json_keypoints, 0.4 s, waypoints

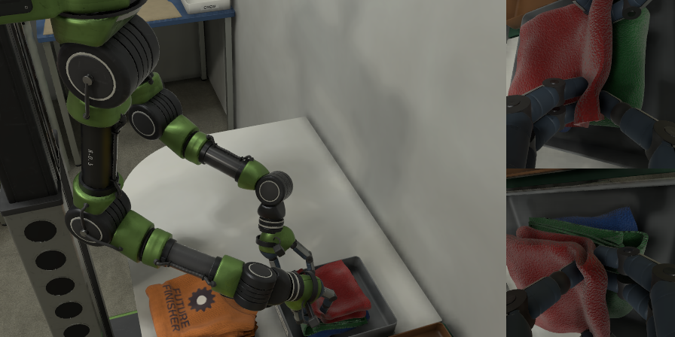R 433 -344 85, 42 5 -91, -91 0 -42, 4, tips 0 -11 142, 12 11 144, -12 10 144. L 433 -246 87, 43 -57 -70, -85 0 -52, 4, tips 0 11 143, 12 -10 145, -12 -9 144. Base. Camera 62 -1002 1152, 23 72 -65, 95 -30 0
{"right": {"points": [382.1, -350.0, 193.7, 443.7, -343.7, 90.2, 421.8, -343.7, 80.0], "thumb": [0.0, -10.7, 142.3], "index": [11.5, 10.9, 144.2], "middle": [-11.5, 10.4, 144.2]}, "left": {"points": [382.1, -177.4, 171.3, 423.4, -246.3, 81.3, 443.5, -246.2, 93.7], "thumb": [0.0, 10.8, 142.8], "index": [11.5, -10.5, 144.9], "middle": [-11.5, -9.3, 144.5]}, "base": [0.0, 0.0, 0.000]}

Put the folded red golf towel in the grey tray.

{"right": {"points": [380.2, -350.6, 195.7, 452.5, -344.3, 97.2, 409.2, -344.4, 77.0], "thumb": [0.0, -25.0, 145.8], "index": [11.5, 23.9, 146.9], "middle": [-11.5, 23.7, 147.0]}, "left": {"points": [380.7, -177.4, 174.1, 412.1, -246.1, 78.1, 451.5, -246.3, 102.2], "thumb": [0.0, 24.2, 146.0], "index": [11.5, -23.0, 146.9], "middle": [-11.5, -23.4, 146.7]}, "base": [0.0, 0.1, 0.000]}
